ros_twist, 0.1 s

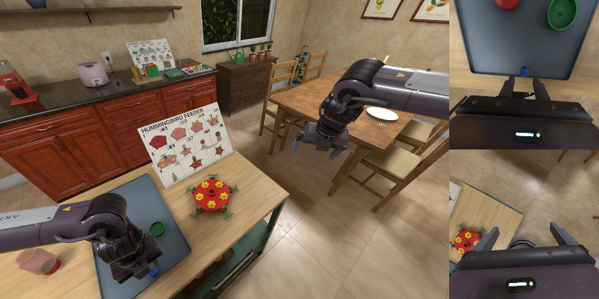R 549 -341 283, 27 -11 -96, -38 -92 -1, 110. L 300 212 71, 0 0 -100, 56 -83 0, 38. Base. Camera 139 -6 678, 75 -5 -66, -7 -100 0

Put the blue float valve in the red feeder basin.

right_twist: {linear: {x: 0.000, y: 0.000, z: 0.000}, angular: {x: 0.00, y: 0.00, z: 0.00}}
right_gripper: {position: 0.110}
left_twist: {linear: {x: 0.000, y: 0.000, z: 0.000}, angular: {x: 0.00, y: 0.00, z: 0.00}}
left_gripper: {position: 0.038}
cmd_vel: {linear: {x: 0.000, y: 0.000}, angular: {z: 0.00}}
